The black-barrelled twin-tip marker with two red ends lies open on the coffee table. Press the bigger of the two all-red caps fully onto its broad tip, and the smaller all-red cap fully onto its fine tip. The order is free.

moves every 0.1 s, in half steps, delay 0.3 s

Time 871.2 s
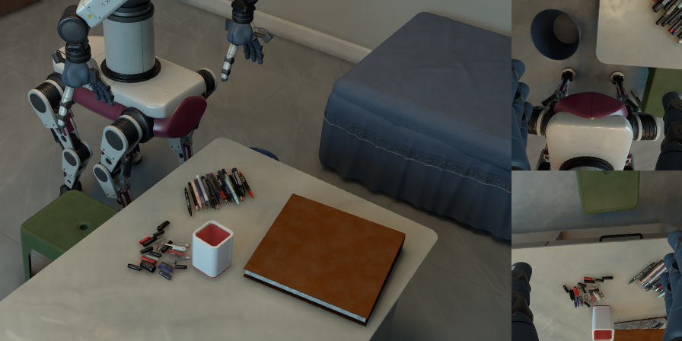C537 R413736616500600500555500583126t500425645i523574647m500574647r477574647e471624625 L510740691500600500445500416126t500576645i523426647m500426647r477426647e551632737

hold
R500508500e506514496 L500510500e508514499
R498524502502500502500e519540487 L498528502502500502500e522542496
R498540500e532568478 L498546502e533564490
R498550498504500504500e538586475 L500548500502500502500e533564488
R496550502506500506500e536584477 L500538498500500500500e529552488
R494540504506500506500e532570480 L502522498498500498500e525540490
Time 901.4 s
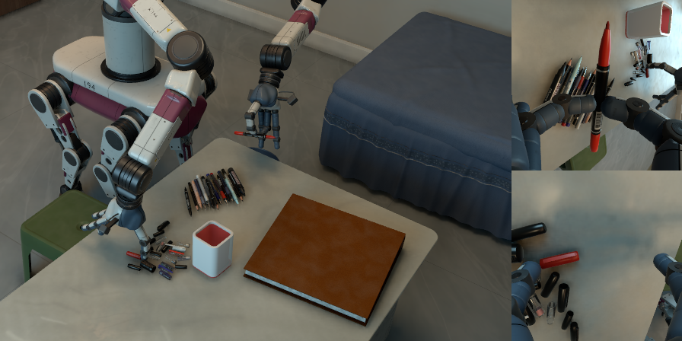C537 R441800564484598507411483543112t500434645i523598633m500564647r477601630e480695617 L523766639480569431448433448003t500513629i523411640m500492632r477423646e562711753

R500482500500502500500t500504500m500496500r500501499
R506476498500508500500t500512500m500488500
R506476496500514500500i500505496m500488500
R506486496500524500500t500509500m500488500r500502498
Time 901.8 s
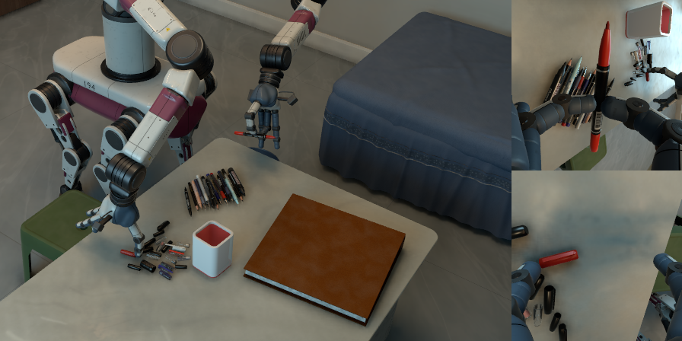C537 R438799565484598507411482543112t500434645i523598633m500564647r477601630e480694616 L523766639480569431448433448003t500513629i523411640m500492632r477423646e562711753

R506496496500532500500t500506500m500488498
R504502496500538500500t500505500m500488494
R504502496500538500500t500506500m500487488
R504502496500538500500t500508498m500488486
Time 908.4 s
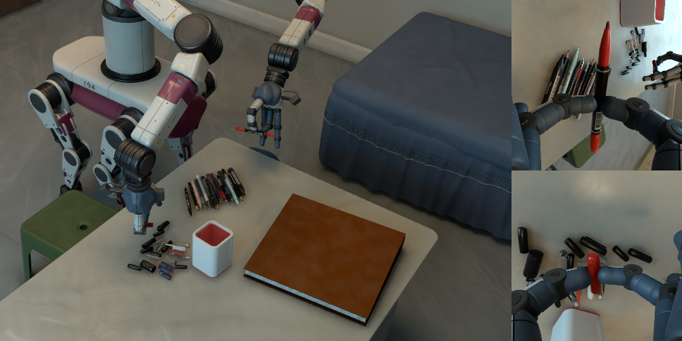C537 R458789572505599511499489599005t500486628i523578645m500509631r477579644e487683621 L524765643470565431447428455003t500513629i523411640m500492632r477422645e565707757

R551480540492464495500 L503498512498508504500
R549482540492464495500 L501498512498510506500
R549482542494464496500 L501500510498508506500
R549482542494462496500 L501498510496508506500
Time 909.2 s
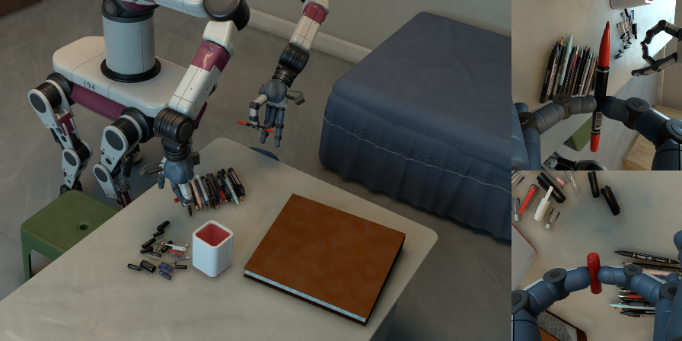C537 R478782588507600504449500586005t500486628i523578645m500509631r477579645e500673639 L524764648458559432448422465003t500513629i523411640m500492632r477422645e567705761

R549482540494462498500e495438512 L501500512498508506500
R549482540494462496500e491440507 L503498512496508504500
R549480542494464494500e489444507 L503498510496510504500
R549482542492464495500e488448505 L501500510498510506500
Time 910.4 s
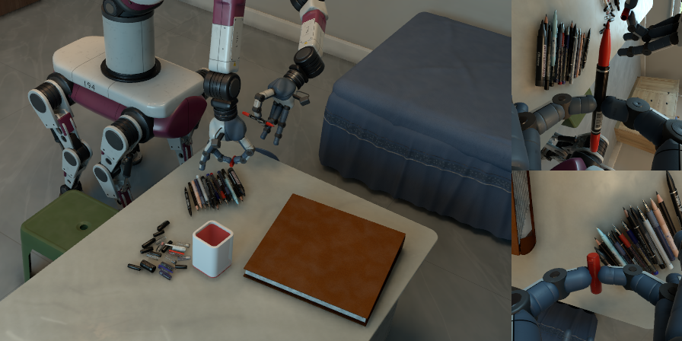C537 R509769614516599497403516520005t500486628i523578645m500509631r477579645e496639646 L525763655439549437453414480003t500513629i523411640m500492632r477422645e562716769

R549480540494462494500e495482512 L501498508498508504500
R549482542492462495500e497484514 L501500510498508506500
R551480540492462495500e497486514 L501500510498508506500
R549480540492464495500e497486514 L501498508498506504500
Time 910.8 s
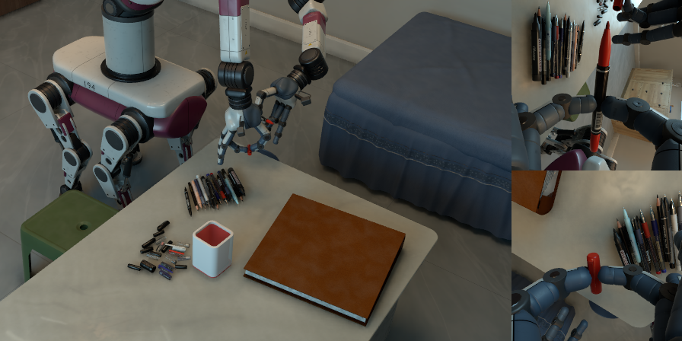C537 R520765622520598497402520492005t500486628i523578645m500509631r477579645e495634649 L525762657434545439454412485003t500513629i523411640m500492632r477422645e561718770

R549480540494464496500e499490514 L501498508498506502500
R549482540494462496500e501492516 L502502506498504502500
R546484535494466496500e501494514
R534486527494474496500e503494520 L500498502500502502500
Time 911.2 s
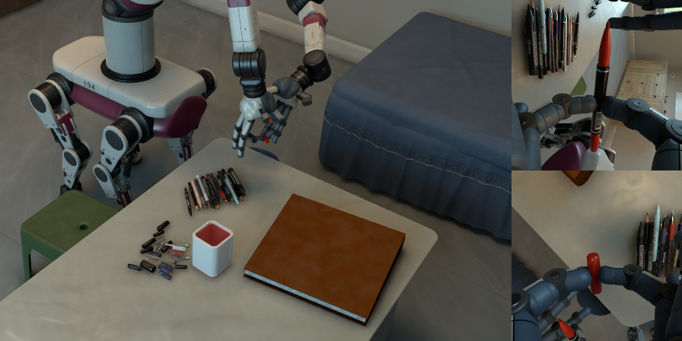C537 R531761631524597497409522465005t500486628i523578645m500509631r477579645e494631652 L525762659430541442457411489003t500513629i523411640m500492632r477422645e560719770

R521490518496484498500e503498514
R510496507e502502504
Re500500500
hold
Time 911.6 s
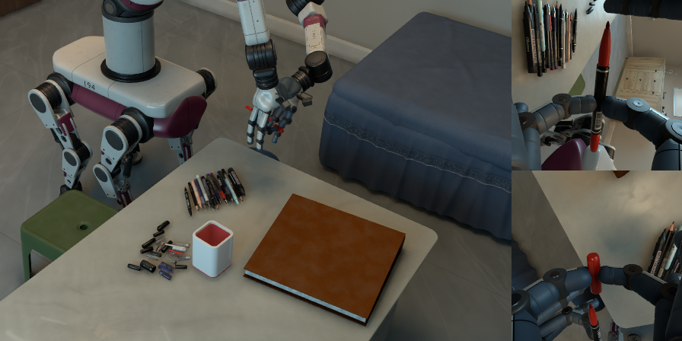C537 R539758638527596498420522445005t500486628i523578645m500509631r477579645e495630657 L526762660428540443458410490003t500513629i523411640m500492632r477422645e560720770

hold
R497504508500500498500
R495504516498498498500
R491502517
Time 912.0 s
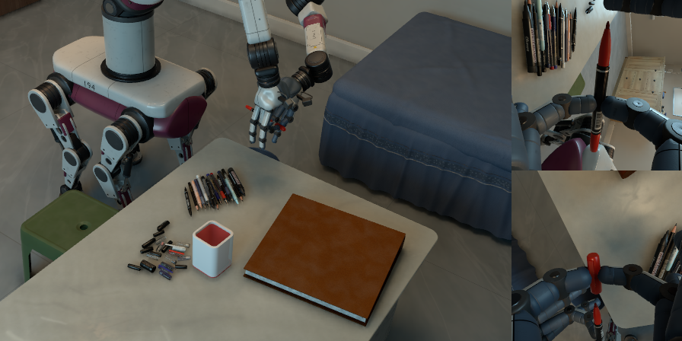C537 R540758638527596499420522443005t500486628i523578645m500509631r477579645e495630658 L526762660428540444458410490003t500513629i523411640m500492632r477422645e560720770

R491502519498500500500
R491502517
R489504515
R489504517
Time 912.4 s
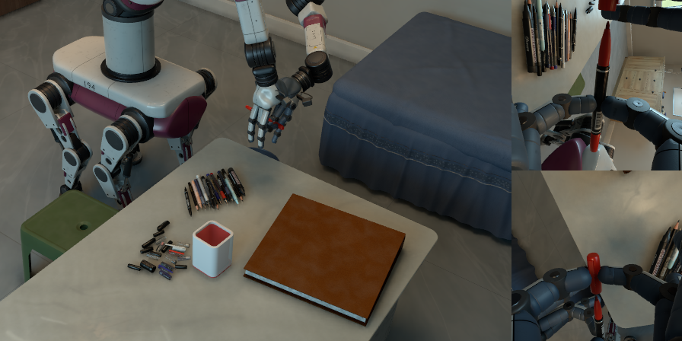C537 R538758642528596497421522443005t500486628i523578645m500509631r477579645e493629652 L526762660428540444458410490003t500513629i523411640m500492632r477422645e560720770

R489504517
R489504517
R491504513
R495502508
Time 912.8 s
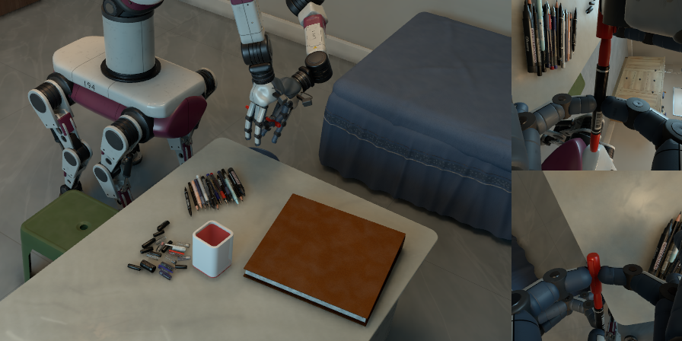C537 R536759645528596497421522443005t500486628i523578645m500509631r477579645e491629646 L526762660428540444458410490003t500513629i523411640m500492632r477422645e560720770

hold
hold
hold
R500500502t500508495i500501499m500486491 Lt500490494m500514492r500499500
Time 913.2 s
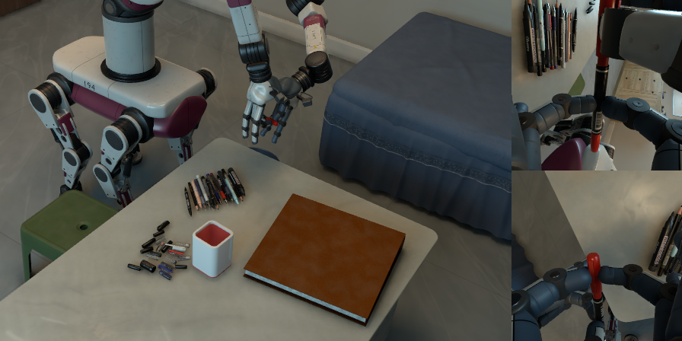C537 R535759647528596497421522443004t500486628i523578645m500509631r477579645e489630641 L526762660428540444458410490003t500513629i523411640m500492632r477422645e560720770

R498500504t500513492i500502499m500479485r500502499 Lt500486490i500499499m500522485r500498499
R498502504t500516489m500475480r500501500 Lt500483487m500525480
R498502504i500501500m500474480r500500501 Lt500482487m500526480r500501500
R496502506t500516489i500499500 Li500498499
R493502508i500498501
R493502510r500500499
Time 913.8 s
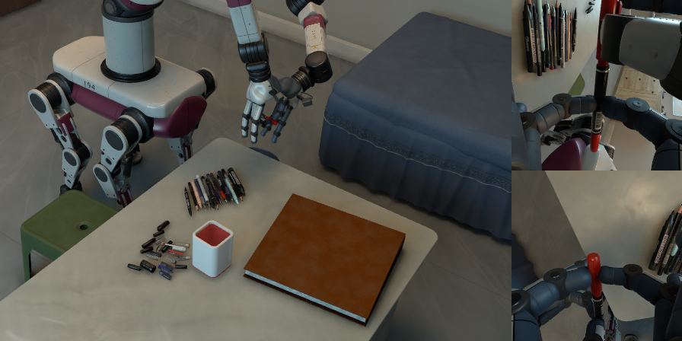C537 R534760647528596497421522443004t500487628i523580644m500509631r477580644e489630641 L526762660428540444458410490003t500513629i523413641m500492631r477421644e560720770

R493502514e492508477
R491502515e492508477
R491504513r500499500e497508488
Re500502498
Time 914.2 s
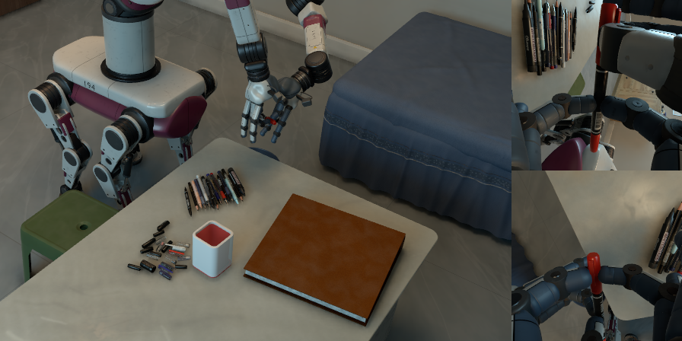C537 R533760649528596497421522443004t500487628i523578645m500508631r477579645e488631639 L525762660428540444458410490003t500512629i523412640m500492631r477422645e560720770

R495502510
hold
hold
hold
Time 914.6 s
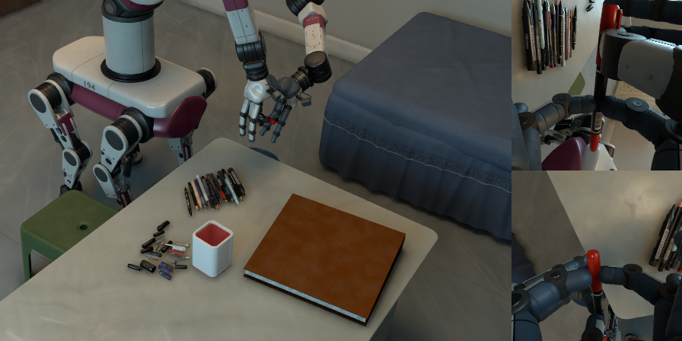C537 R533760650528596497421522443004t500487628i523578645m500508631r477578644e487632636 L525762661428540444458410490003t500512629i523411640m500492631r477422645e560720770

R498500504t500513492i500499500m500478484r500499501
R502500500t500510494i500498501m500483489r500498501
R504500496t500507496m500487492
R504500494t500505497m500490494
R504500494t500504498m500492495
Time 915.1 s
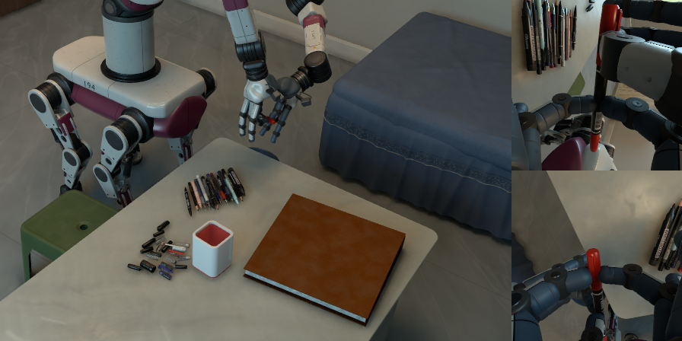C537 R533760650528596497421522443004t500487628i523578645m500508631r477578645e487632636 L525762661428540444458410490003t500513629i523411640m500492631r477422645e560720770

R504500494i500501499m500493496r500501500
Rt500503499i500503498m500494497r500503499
Ri500506497m500495497r500505498
R500500500t500502499i500508496r500507497
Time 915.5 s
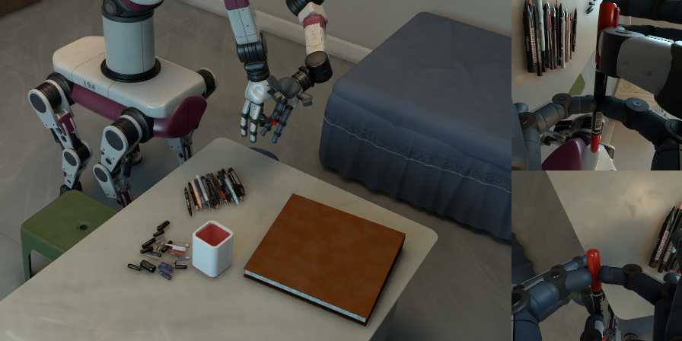C537 R533760649528596497421522443004t500487629i523576646m500508631r477576645e488631638 L526762660428540443458410490003t500512629i523411640m500492631r477422645e560720770

Ri500508496m500496498r500508496
Ri500507496r500507496
Rt500506497i500507496m500490494r500507496
Rt500511493i500503498m500482487r500503498
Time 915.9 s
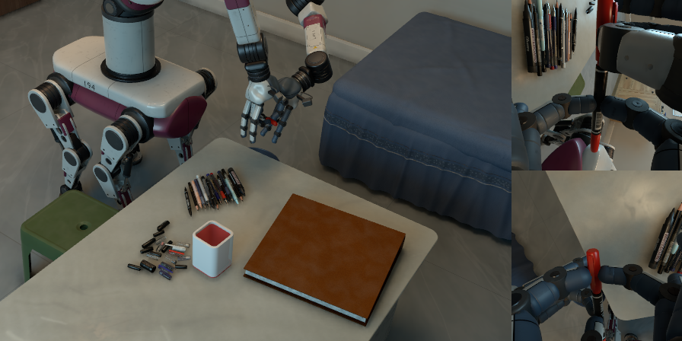C537 R534760648528596497421522443005t500486629i523582643m500509631r477581644e488631638 L526762660428540444458410490003t500512629i523411640m500492631r477422645e560720770

R502500498t500516488i500498501m500474479r500498501
Rt500517489i500493504r500496502
R502498498m500474479r500494503
Ri500494503r500494503
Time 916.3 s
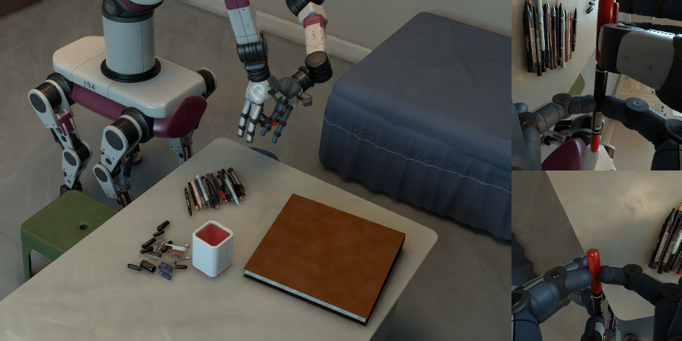C537 R534760648528596497421522443004t500487629i523589639m500509631r477589639e488631638 L526762660428540444458410490003t500512629i523411640m500492631r477422645e560720770

R500500498i500494503m500473479r500493503
R498502502
R496502506
R495502508
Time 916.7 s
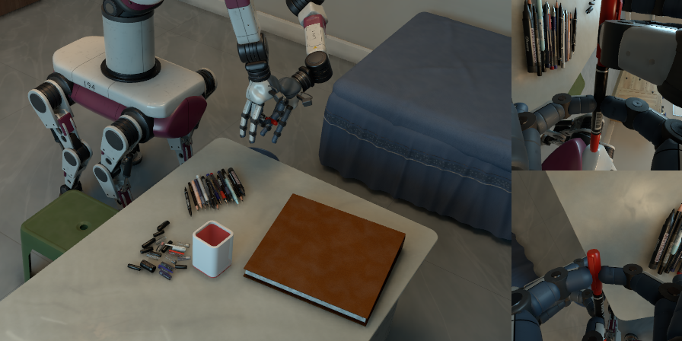C537 R534759648528596497421522443004t500487629i523583643m500509631r477583642e488631639 L526762660428540444458410490003t500512629i523411640m500492631r477422645e560720770

R495502510
R493502510
R491502511
R491504513
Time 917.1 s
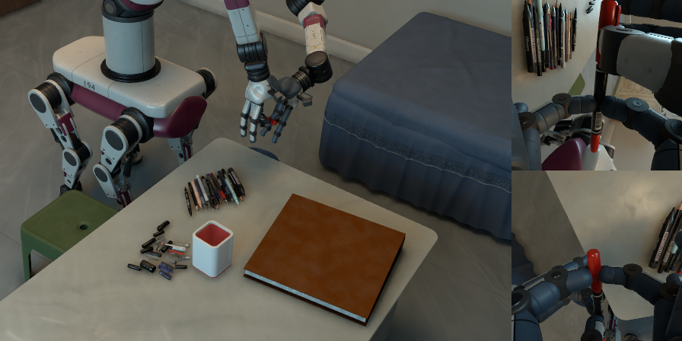C537 R533760649528596497421522443004t500487629i523579645m500509631r477579644e487631637 L526762660428540444458410490003t500512629i523411640m500492631r477422645e560720770

R491504515
R491504515
R493504514
hold
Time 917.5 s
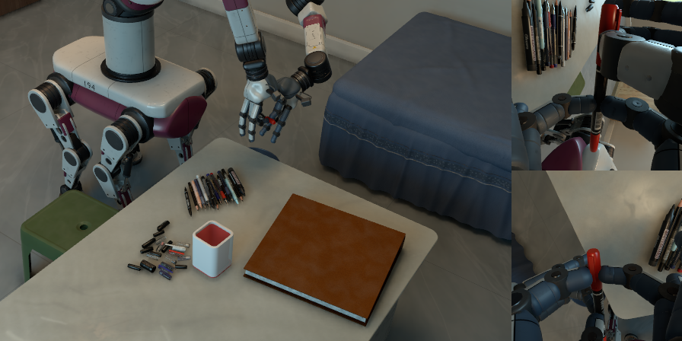C537 R532760650528596497421522443004t500487629i523579645m500509631r477579644e487632636 L525762661427540444458410490003t500512629i523411640m500492631r477422645e560720770

R495502510
hold
hold
R498502504t500515490i500499501m500475480r500498501
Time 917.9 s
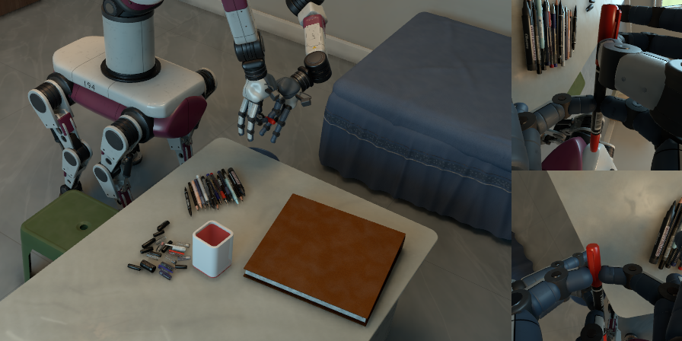C537 R532760651528596497421522443003t500487629i523578645m500509631r477579644e487632635 L525762661427540444458410490003t500512629i523411640m500492631r477422645e560720770

R502500500t500511492i500498501m500480485
R504498496t500508495m500485490r500498501
R504498494t500506496m500488492
R504500494t500505497m500490494
R504500496t500504498m500492495
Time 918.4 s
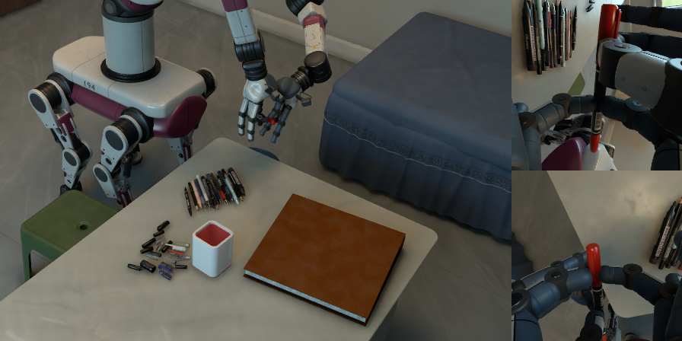C537 R532760651528596497421522443004t500487629i523578645m500509631r477578645e487632636 L525762660428540444458410490003t500512629i523411640m500492631r477422645e560720770

Rt500503498i500502499m500493496r500501500
R500500498i500504498m500494496r500504499
Rt500501500i500508496m500496498r500508496
Ri500511494r500511494
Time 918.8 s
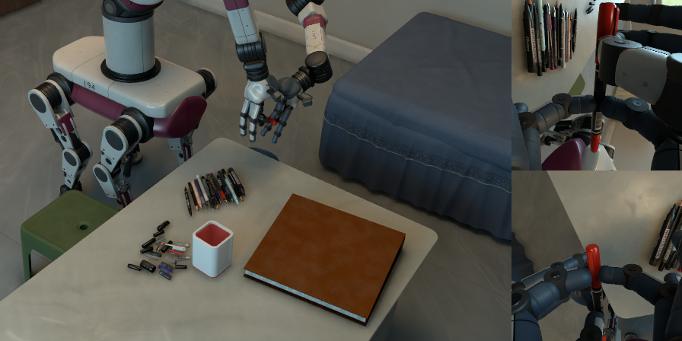C537 R533760650528596498421522443004t500487629i523577646m500509631r477577645e487631637 L526762660428540444458410490003t500512629i523411640m500492631r477422645e560720770

Rt500502499i500511494r500511494 Lt500482485m500526481
Rt500501499i500502499m500498499r500502499
Rt500500499i500493504m500499500r500493504
Rt500499500m500501500
